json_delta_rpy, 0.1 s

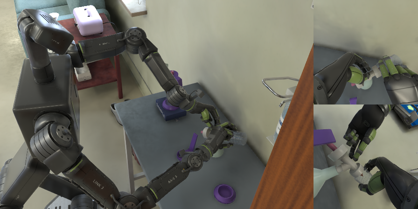R 688 -103 133, 89 15 -42, 23 65 72, 44, tips 15 18 124, 25 77 126, 6 77 126, -10 42 56, -22 42 51. L 642 -39 127, 32 -63 -71, -80 -57 15, 3, tips 14 -39 124, 24 -56 126, 6 -57 125, -10 -40 66, -21 -39 59. Base. Camera 242 -893 1095, 13 73 -68, 98 -17 0

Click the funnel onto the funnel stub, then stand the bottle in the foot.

{"right": {"position": {"x": -0.6, "y": 0.7, "z": 2.6}, "rotation": {"roll": 0.0, "pitch": -1.4, "yaw": 0.0}, "grip": 0.30}, "left": {"position": {"x": 0.2, "y": -0.2, "z": 2.6}, "thumb": {"thumb_x": 1.1, "thumb_y": 2.0, "thumb_z": 0.4}}}
